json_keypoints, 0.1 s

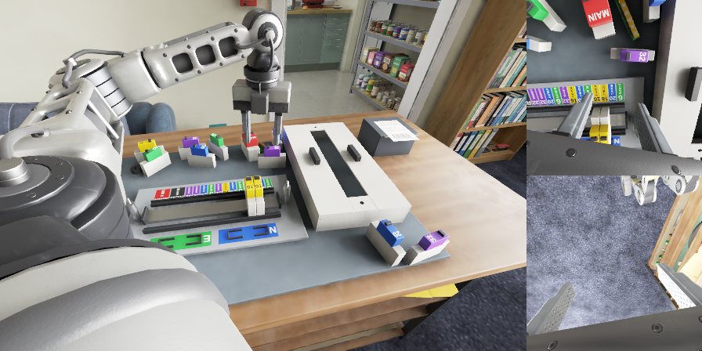R 298 -358 301, 0 0 -100, 0 100 0, 110. L 399 413 136, 0 0 -100, 66 -76 0, 55. Base. Head 49 40. Camera 96 64 411, 51 58 -64, 75 -66 0
{"right": {"points": [298.0, -357.7, 420.5, 298.1, -422.8, 300.6, 298.0, -292.8, 300.5]}, "left": {"points": [399.8, 412.6, 255.9, 423.8, 384.4, 135.8, 374.7, 440.9, 136.0]}, "base": [0.0, 0.0, 0.000], "head": [0.850, 0.699]}

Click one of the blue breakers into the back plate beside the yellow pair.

{"right": {"points": [298.1, -357.6, 420.5, 298.1, -422.8, 300.6, 298.1, -292.8, 300.4]}, "left": {"points": [411.6, 420.0, 253.0, 440.4, 396.7, 132.9, 382.4, 444.1, 133.1]}, "base": [0.1, 0.0, 0.000], "head": [0.848, 0.699]}
